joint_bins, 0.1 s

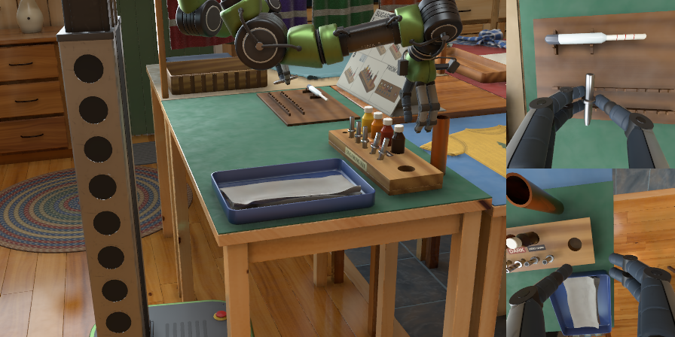R joints 13 20 83 41 -112 84, 570 -265 967, 0 0 -100, 11 -99 0, 53, tips 0 -35 145, 12 34 147, -12 34 146. L joints 50 9 85 33 -109 43, 421 514 886, 24 13 -96, 4 -99 -12, 11, tips 0 14 145, 12 -14 146, -12 -14 146. Torso joints 748. Base. Camera 74 -1561 1389, 10 93 -36, 99 -12 -3

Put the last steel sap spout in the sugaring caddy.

128 128 128 128 128 128 108 128 128 128 128 128 128 128 128 128 124 121 135 138 131 125 0 128 128 128 128 128 128 128 128 128 128 128 128 128
